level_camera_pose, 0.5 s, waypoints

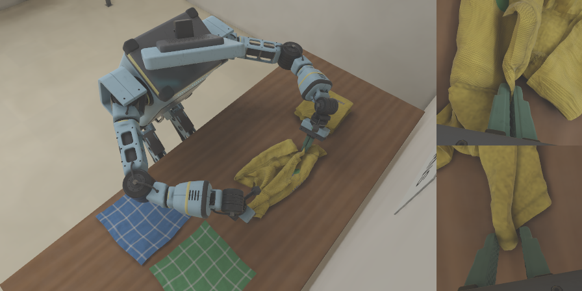R 138 1099 527, 28 93 26, 73 -3 -68, 26. L 420 1092 832, -25 90 -37, -76 6 65, 2. Base. Camera 1903, 3 79 61, 100 -4 0
R535775382528593526573497432026 L605773458475590463424506565002 B500500500

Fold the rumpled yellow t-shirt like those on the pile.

R533766380528593526573497432030 L605773458475590463424505565000
